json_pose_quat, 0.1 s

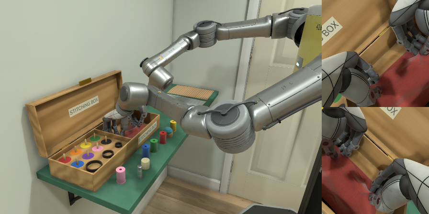R 729 -21 22, -5 1 -100, 100 -8 -5, 1, tips 18 47 131, 24 63 134, 6 65 134, -11 63 132. L 774 105 21, -5 1 -100, -89 45 5, 0, tips 18 -47 130, 25 -62 133, 7 -64 133, -11 -62 131. Base. Camera 490 875 498, 14 -91 -39, -99 -17 3
{"right": {"position": [0.729, -0.021, 0.022], "rotation": [0.020, -0.735, -0.678, 0.017], "gripper": 0.001, "thumb": [0.018, 0.047, 0.131], "index": [0.024, 0.063, 0.134], "middle": [0.006, 0.065, 0.134], "ring": [-0.011, 0.063, 0.132]}, "left": {"position": [0.774, 0.105, 0.021], "rotation": [0.016, 0.524, -0.851, -0.018], "gripper": 0.000, "thumb": [0.018, -0.047, 0.130], "index": [0.025, -0.062, 0.133], "middle": [0.007, -0.064, 0.133], "ring": [-0.011, -0.062, 0.131]}, "base": [0.000, 0.000, 0.000]}

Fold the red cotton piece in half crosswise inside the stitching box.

{"right": {"position": [0.729, -0.022, 0.020], "rotation": [0.020, -0.735, -0.677, 0.019], "gripper": 0.003, "thumb": [0.017, 0.044, 0.132], "index": [0.024, 0.062, 0.134], "middle": [0.007, 0.065, 0.134], "ring": [-0.011, 0.062, 0.132]}, "left": {"position": [0.773, 0.105, 0.017], "rotation": [0.017, 0.525, -0.851, -0.020], "thumb": [0.017, -0.049, 0.129], "index": [0.024, -0.058, 0.132], "middle": [0.007, -0.062, 0.133]}}
